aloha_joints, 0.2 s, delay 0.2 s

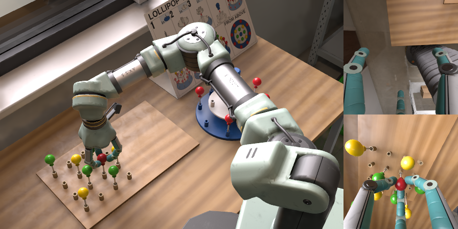R joints 95 51 -110 95 -114 88 60, 510 -325 858, 0 0 -100, -74 67 0, 20, tips 0 -17 146, 16 9 146, -16 10 146. L joints 115 41 -89 113 -108 122 -58, 415 181 1103, 0 0 -100, 0 -100 0, 142, tips 0 82 147, 71 -41 147, -71 -41 147. Torso joints 338. Base. Camera 87 348 1887, 21 -64 -74, -95 -31 0
[2.010, 0.722, -1.554, 1.972, -1.881, 2.129, -1.020, 1.00, 0.000, 0.082, 0.147, 0.071, -0.041, 0.147, -0.071, -0.041, 0.147, 1.655, 0.899, -1.913, 1.666, -1.998, 1.534, 1.047, 0.14, 0.000, -0.017, 0.146, 0.016, 0.009, 0.146, -0.016, 0.010, 0.146, 0.338, 0.000, 0.000, 0.000]

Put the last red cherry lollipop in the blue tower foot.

[2.010, 0.722, -1.554, 1.973, -1.880, 2.129, -1.018, 1.00, 0.000, 0.082, 0.147, 0.071, -0.041, 0.147, -0.071, -0.041, 0.147, 1.860, 0.971, -1.917, 1.733, -1.963, 1.730, 0.917, 0.04, 0.000, -0.010, 0.143, 0.006, 0.004, 0.140, -0.006, 0.004, 0.140, 0.338, 0.000, 0.000, 0.000]
